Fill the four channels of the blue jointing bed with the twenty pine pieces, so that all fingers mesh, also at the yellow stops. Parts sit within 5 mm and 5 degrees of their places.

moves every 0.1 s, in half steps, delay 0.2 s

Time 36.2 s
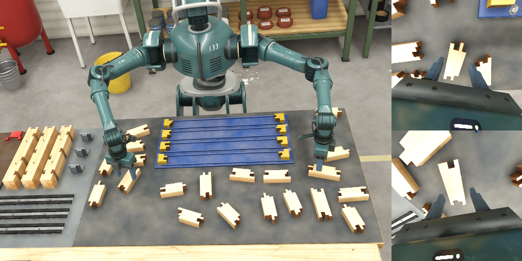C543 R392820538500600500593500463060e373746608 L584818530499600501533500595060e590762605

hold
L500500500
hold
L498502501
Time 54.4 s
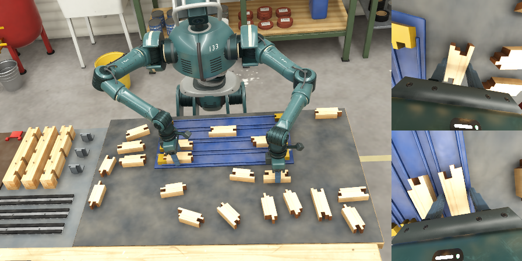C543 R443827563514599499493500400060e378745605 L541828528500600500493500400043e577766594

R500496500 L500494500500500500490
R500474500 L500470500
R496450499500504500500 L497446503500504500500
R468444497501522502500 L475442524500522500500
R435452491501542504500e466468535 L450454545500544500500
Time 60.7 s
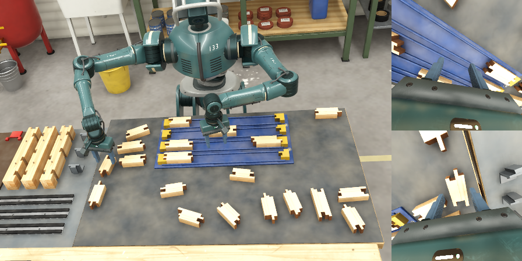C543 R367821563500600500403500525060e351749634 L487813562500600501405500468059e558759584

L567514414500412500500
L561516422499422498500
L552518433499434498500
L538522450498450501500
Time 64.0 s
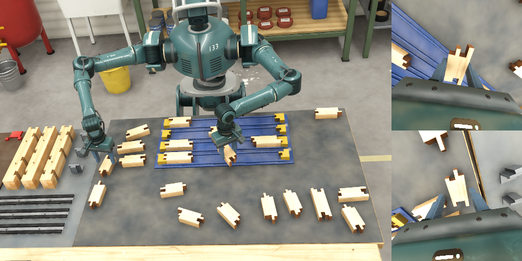C543 R367821563500600500403500525060e351749634 L495812549500600500407500464043e560758585

L459492545500584500500
L457494545500584500500
L457496547501584502500
L457498547500584500500
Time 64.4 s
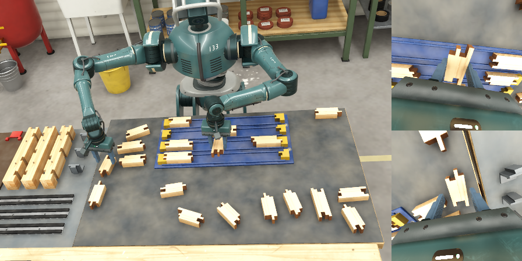C543 R367821563500600500403500525060e351749634 L486810559500600500404500527043e556758584

L459498547500582500500
L459498545500582500500
L459500547500584500500
L459502545500582500500
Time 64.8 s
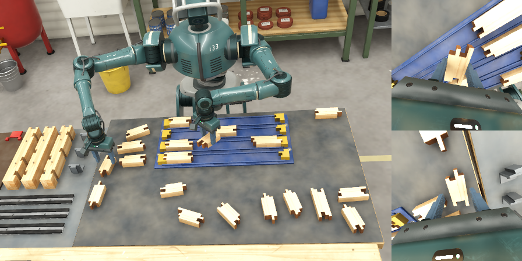C543 R367821563500600500403500525060e351749634 L476810569500600500439500579043e550758582

L465506539500568500500
L475510528500550500500
L487522514501526502500
L497532505501508502500
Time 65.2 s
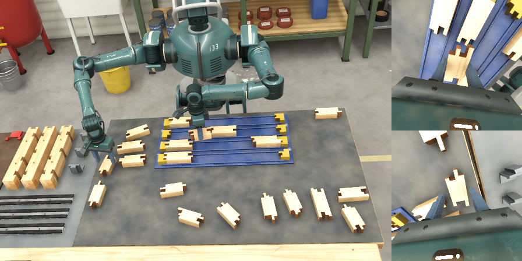C543 R367821563500600500403500525060e351749634 L468810579500600500493500600043e543758581

L500526500
L499514498500500500500
L500506500
hold
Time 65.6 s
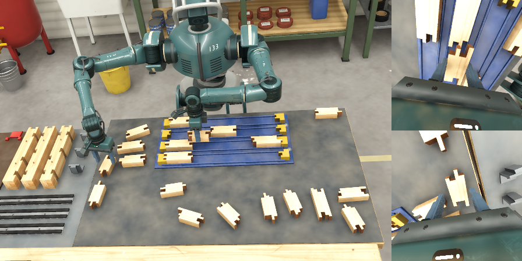C543 R367821563500600500403500525060e351749634 L466815581499600500506500600043e541761581

hold
hold
L501506496
R500502500 L502514491500502500500
R498508501 L500524494
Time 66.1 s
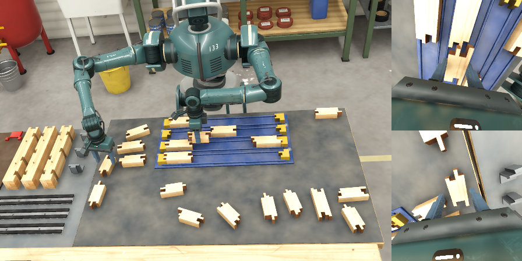C543 R367821563500600500403500525060e351749634 L466816581500600500506500600043e541762581

R494518500 L499530496
R494530502 L498532499
R498538501 L496530501
R502530499 L498524501
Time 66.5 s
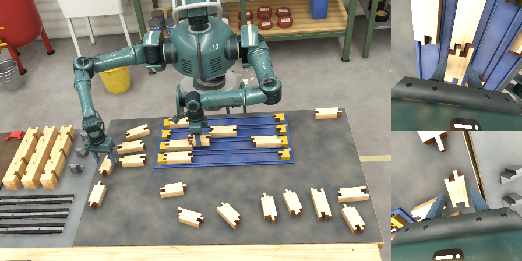C543 R366823563500600500403500525060e351750634 L466821579500600500506500600043e541764581

R502516499500500500460 L500514500500500500516
R500504500500500500460 L500506500
R500502500500500500460
R500500500500500500460
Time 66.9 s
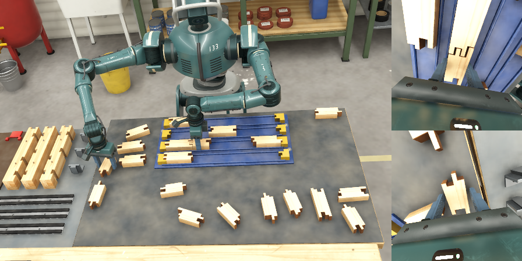C543 R366829563500600500403500525059e351752633 L466826579500600500506500600046e541767581

R500500500500500500490
R500500500500500500490
R500496500500500500490 L500496500
R500472500 L500474500
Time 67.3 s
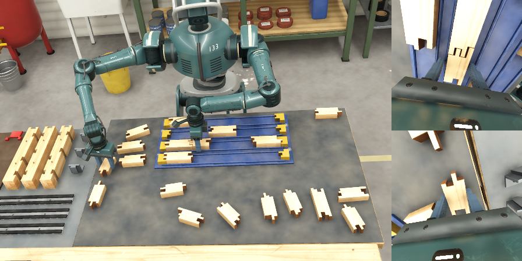C543 R366829563500600500403500525043e351752633 L466827579500600500506500600059e541767581

R506446500500502500500 L503450495500496500500
R534440501500514500500 L517444472499480504500
R566450500500526500500e511468488 L534454445500460508500
R601460496500538500500e520468474 L549468416499444513500
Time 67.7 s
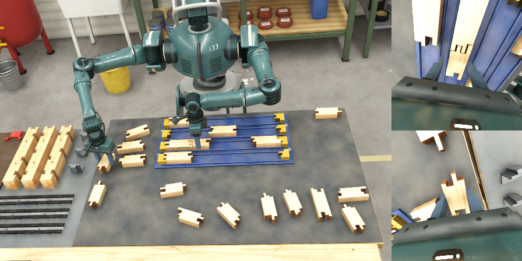C543 R368822563500600500404500527043e351750634 L466819578499600500504500600059e541764581

R620472499502546499500e527472463 L556480397496436516500
R627482501501550498500 L560488388494434516500
R627486500499552498500 L562494387492436515500
R629488499499552498500 L567498385491438513500
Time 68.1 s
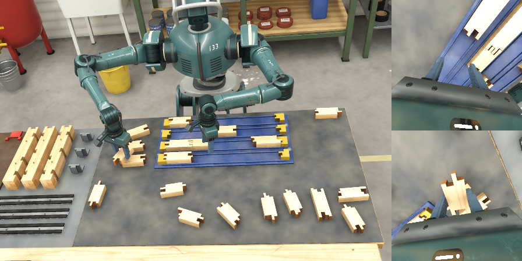C543 R390814563499600500416499554043e355744629 L477813559490599496461500592059e553762583

R629490501501552498500 L570500389491442511500
R629494501502552499500e570476439 L571502391488446510500
R629494501500552500500e579474440 L573504392488446508500
R629496499499552498500e584478445 L578506395489446505500
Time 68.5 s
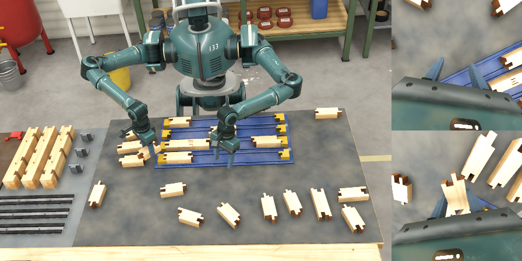C543 R418812562500600500443500582043e365739617 L492812534485597483424499565059e561763586

R629498499499552498500 L581508398487448504500
R625500500499552498500 L584510401487450504500
R623502501499550498500 L589514404486452502500
R604504500500542500500 L582516415488456501500
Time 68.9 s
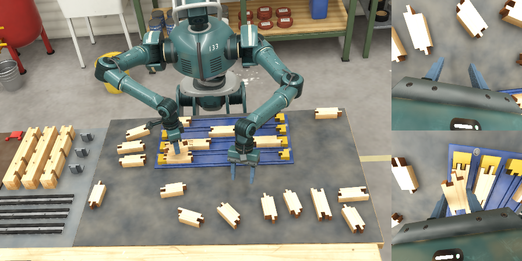C543 R446811562499600500478500598043e384734604 L509814512490595470405500530059e563764586

R575510502502532499500 L570518430490464501500
R540522501499518498500 L550520450491474498500
R512530499 L531520470495484497500
R500526500 L515514485498492499500
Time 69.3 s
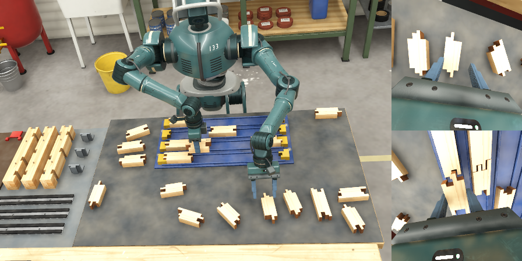C543 R467813562499600500507500600043e403734597 L527817494500592461400499500059e558765585

R498516499
hold
R500502500
R500500500
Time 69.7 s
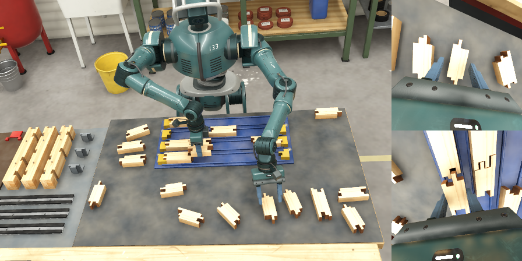C543 R467818562500600500507500600043e404737596 L530820492502591460400500494059e556766584

hold
R498500501
R498504499
R497512497 L498500501
R497522497 L495506497
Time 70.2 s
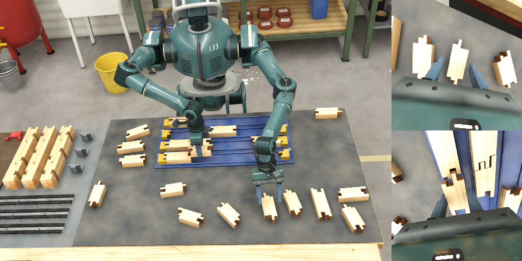C543 R467818562500600500507500600043e404737596 L529820492502591459400500494059e556766584

R498528501 L492514494
R498530501 L493526496
R498528501 L498536499
R498522501 L500530500
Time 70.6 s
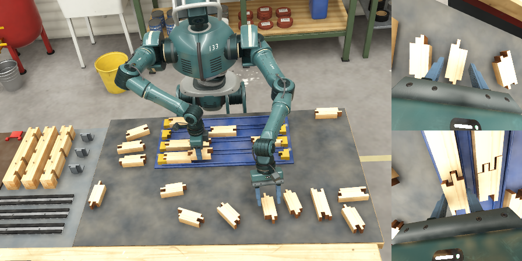C543 R466823562500600500507500600043e405739595 L528822491502591459400500494059e554767583

R499514498500500500516 L500516500500500500460
R500506500 L500506500500500500460
L500502500500500500460
L500500500500500500460
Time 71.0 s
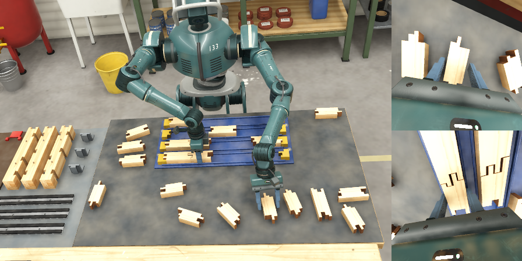C543 R466827562500600500507500600050e405742594 L528827491502591459400500494051e553770583

L500500500500500500490
L500500500500500500490
R500496500 L500496500500500500490
R500474500 L500470500
R497450497 L497444503500502500500
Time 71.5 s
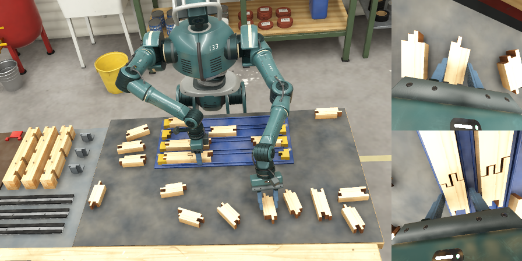C543 R466827562500600500507500600059e405742594 L528827491502591460400500494043e552770583

R483440476501496502500 L482440524500512500500
R466448452502494506500 L462456550500524500500
R448464425500492508500 L446468575500534500500e567484525
R436482406501490510500 L433476596500542500500e566484527
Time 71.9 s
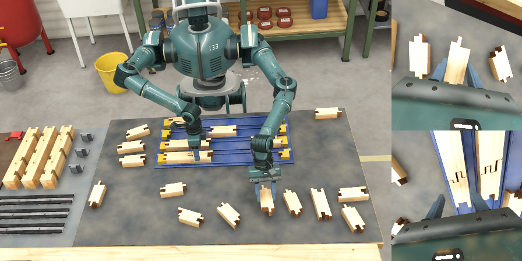C543 R463817558499600500506500600059e404738596 L525817494500591459400500501043e556766584

R431502401501488510500 L430482605502546499500
R431512401499488511500 L429488607502546501500
R437520410499490511500 L431490609502546501500
R450528425498492509500 L434492612502546499500
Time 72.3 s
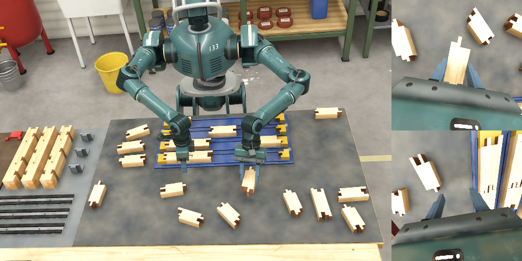C543 R449814538492600501498499600059e406741594 L511812515488591461405501531043e570763589

R467532449498494507500 L436494612502546499500
R479530471497496505500 L436496612501544502500
R490520486 L439496615501544502500
L441496616502544499500e500496500
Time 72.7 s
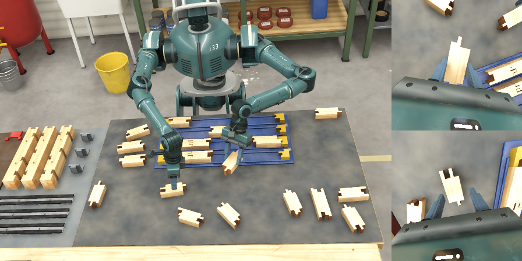C543 R440820524487599500492499600059e414751591 L497810539476591468421501561043e576763593

L444496618502544499500e493494496
L446496617500544500500e492498494
L448498619501542502500e483502490
L451500620502542501500e477504486
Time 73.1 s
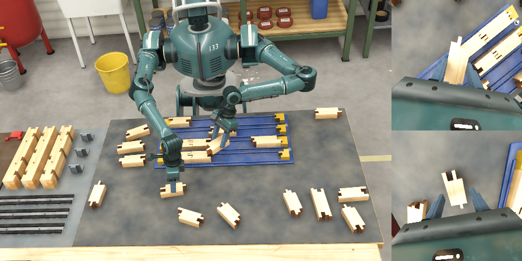C543 R439821523486599499492500600059e416753591 L485809564467591477445501583043e577762593

L453500621502544499500e472502481
L457500620500544500500e459502478
L460500622500542500500e449500475
L463504619502542499500e442504473
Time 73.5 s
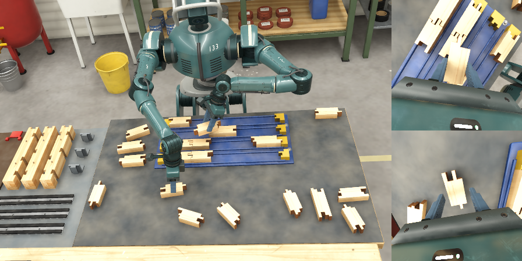C543 R439821523486599499492500600059e416754591 L474809590461591489475501597043e572763590

L471506597502536499500e448506477
L481510572502524501500e459510487
L491520540501512502500e477514494
L497532513
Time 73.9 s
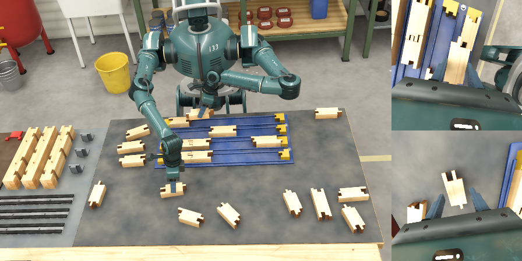C543 R439821523486599499492500600059e416754591 L467810613460592501503500600043e560763585

L500526500
L499514498500500500500
L499506498
L499502498
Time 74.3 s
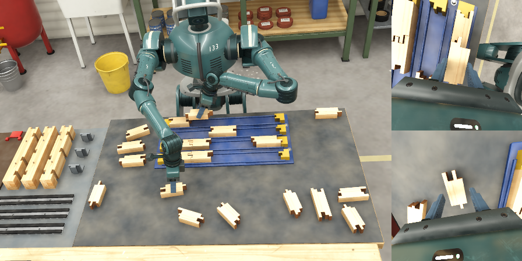C543 R439822523486599499492500600059e416753591 L467815617459591502506500600043e557767584

hold
hold
L501506498
L501512496
R499508496 L501522496
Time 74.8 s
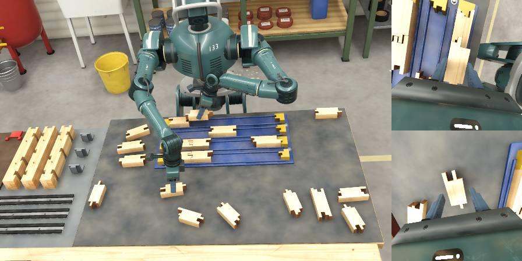C543 R439822523486599499492500600059e416753591 L467816617459591502506500600043e557768585

R496516495 L500528500
R497528497 L498530501
R499536498 L496528501
R500530500 L498522501
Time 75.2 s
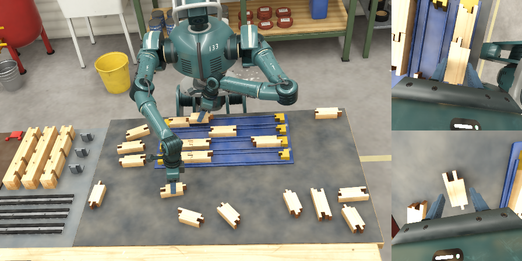C543 R439823523486599499492500600059e416755591 L467820616460591502506500600043e558771585

R500518500500500500460 L500514500500500500516
R500506500500500500460
R502502501500500500460
R500500500500500500460
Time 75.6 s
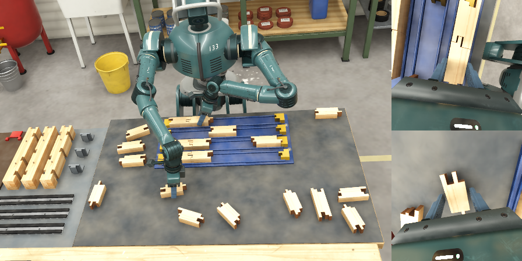C543 R439829523486599499492500600059e417759591 L466825616459591502506500600048e558774586

R500500500500500500460
R500500500500500500490
R500494500500500500490 L500496500
R500470500500500500490 L500474500
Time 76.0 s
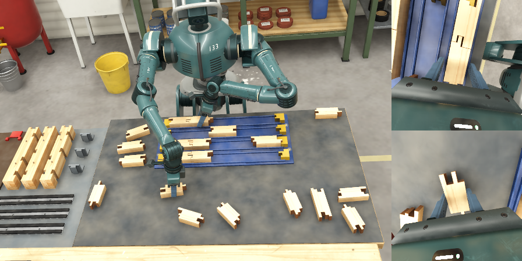C543 R439829523486599499492500600044e418759591 L466825616459591502506500600059e558774586

R500448500 L505452495500498500500
R500460500 L524452468501484498500
R503484503500496500500 L549464438501468496500e560462521
R520480513500474500500 L574476415500456494500e585466536
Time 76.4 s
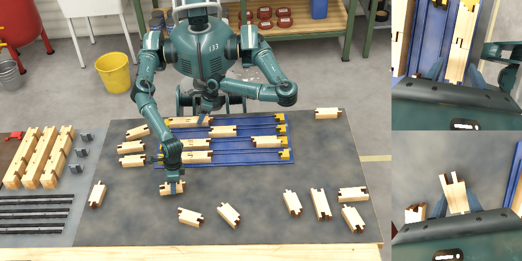C543 R439823523486599499492500600043e417755591 L467820616459591502505500600059e558771585

R539464528500450500500 L589484404500448492500e593478549
R558464542500432500500 L599490401502444491500e593480557
R566476550500420500500 L604494404504444493500
R573482552500416500500 L608496411504442493500
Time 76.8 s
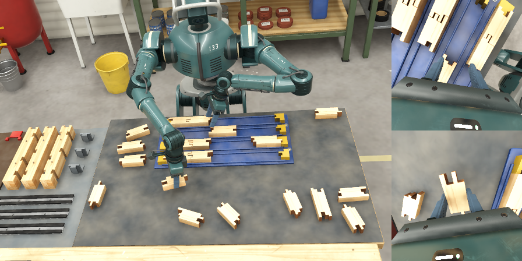C543 R443818526486599496473500596043e413749592 L481814599465593491475500597059e575764592

R576484555500416500500e496470507 L613496420504440493500
R579488559502416499500e504476505 L619496429504436493500
R582490562502416499500 L626496437506434492500
R582492564500416500500 L632498452507432494500
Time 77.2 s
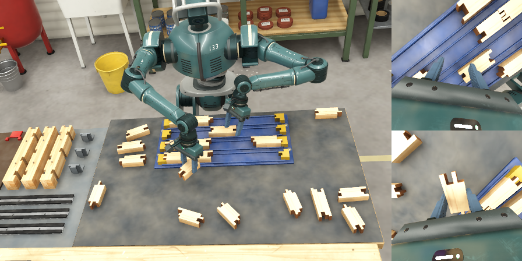C543 R458813537491599489422500562043e410742594 L505812579476595481436499576059e592761606

R584494568500416500500 L634500466509428493500
R583494572500414500500 L637502484509426495500
R581496575500416500500 L635502501510424497500
R582496579500416500500 L635502522510422499500
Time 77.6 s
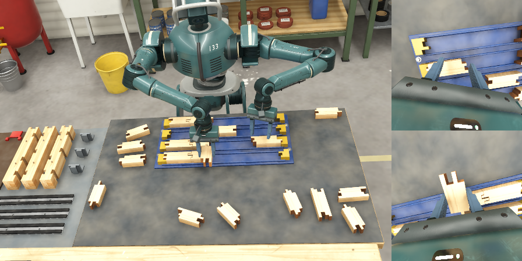C543 R477812551499599486400500502043e413739594 L534812568492597477406500533059e602760621

R581496581500416500500 L630504540510422499500
R578498586502416499500 L626506556511422501500
R574500587502416499500 L617506569509422504500
R573500590499416498500 L608506580510422506500e511496607
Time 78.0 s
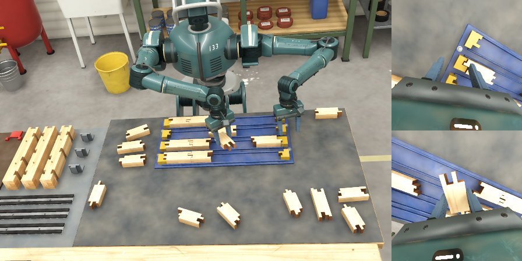C543 R495811568507599488419499442043e419740593 L563812573504599484403500475059e609760639

R569502591499418498500 L602508588510424506500e502500610
R554506574500432500500 L595510594508426506500e494502610
R539510556500448500500 L590512597506426507500e483500611
R521522529500472500500 L579516590504432507500e478498598
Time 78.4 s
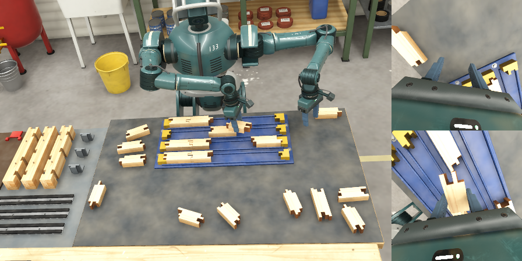C543 R510811588513599495469500405043e429743593 L588814589506600494433500425059e612759663

R505530509 L565518575502442508500e477498573
R499526498 L548520553502458506500e482498553
R498516499 L531518535501474504500e488500530
R500508500 L516512518502486501500
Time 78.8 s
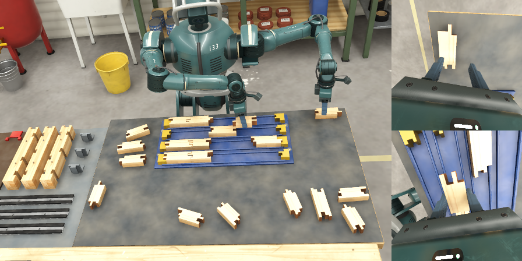C543 R516815595514599499493500400043e434746593 L605817609502600499479500402059e607759684

hold
hold
hold
R500504500
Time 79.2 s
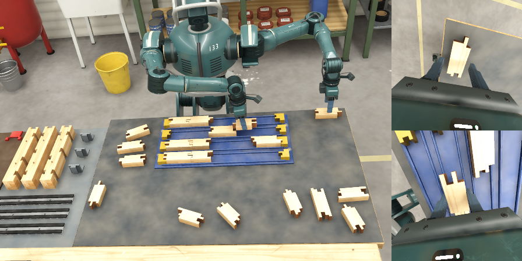C543 R516818595514599499493500400043e435747593 L610820614500600500492500400059e606759688

R502512501 L499502498
R502524501500498500500 L505510496
R500530500 L509518493500502500500
R498532501 L505530495
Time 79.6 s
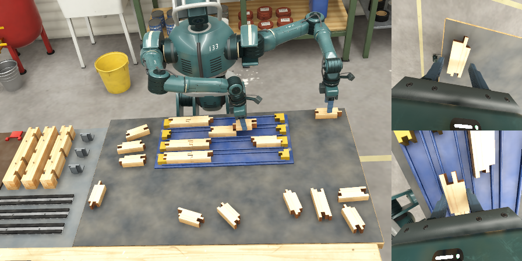C543 R516819595514599499492500400043e435748593 L609820613500600500492500400059e606759688

R496530501 L501538498
R498524501 L500530500
R500514500500500500516 L501516502500500500460
R500506500 L500506500498500501460
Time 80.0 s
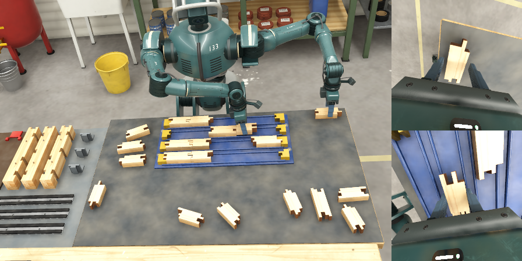C543 R516826595514599499493500400043e435751593 L611826612500600500491500400059e606758686

L500502500500500500460
L500500500500500500460
L500500500500500500490
L500500500500500500490
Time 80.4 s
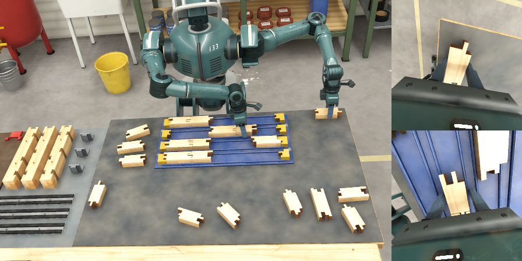C543 R516828595514599499493500400059e436752593 L611828613500600500491500400044e607758686

R500496500 L500494500500500500490
R500474500 L500470500
R493450498 L494446500500504500500e496506509
R464446491 L464442491499526498500
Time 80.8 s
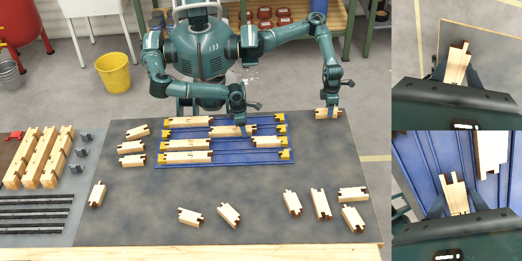C543 R516827595514599499493500400059e436752593 L611827612500600500491500400043e606758686

R431458484501500502500 L430452480500550500500
R400472476501500504500 L401466472502570499500
R380480472501498504500e389476504 L384476466500582500500e518504445
R371488470501498504500 L378484466500588500500e521508428
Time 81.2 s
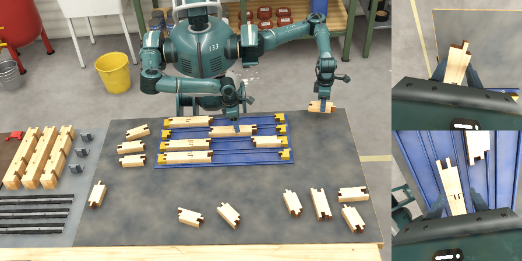C543 R505816593513599499493500400059e427746592 L600816610500600500466500406043e607758686

R371492470500498506500 L378486466501588502500e519506412
R371496470500498506500 L378490466501588502500
R371500470502498506500 L378492466501588502500
R370500468502498506500 L379492468500588500500
